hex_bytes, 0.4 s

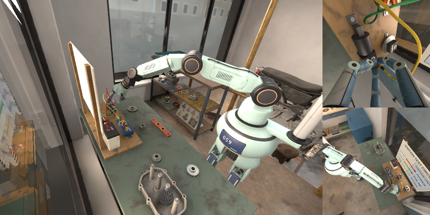R -287 537 850, -65 76 -7, -76 -63 16, 3, tips 0 -5 144, 10 4 145, -12 5 145. Base. Camera 613, 5 55 84, 100 -9 0

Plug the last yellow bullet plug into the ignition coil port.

8007F980D800800800FD5800800800800800800800800800800800800
